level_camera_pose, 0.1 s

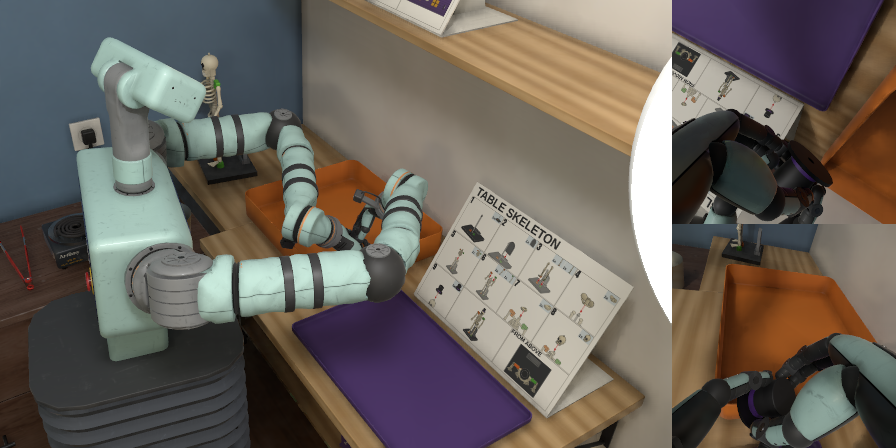R 60 879 1213, -45 88 -13, 4 16 99, 41, tips 13 13 105, 17 67 105, 4 66 106. L 57 882 1209, 26 33 91, -73 -55 41, 25, tips 13 -20 104, 18 -57 106, 4 -58 106. Base. Camera 1059, 1 57 82, 100 -2 0
R515720553455588487504516599041t500500500i500500500m500500500 L514720552526533591427445541025t500500500i500500500m500500500 B500500500

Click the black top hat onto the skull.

R515720553455588487504516599045t500497500i500502500m500502500 L514720552526533591427445541010t501485496i499510497m500507498
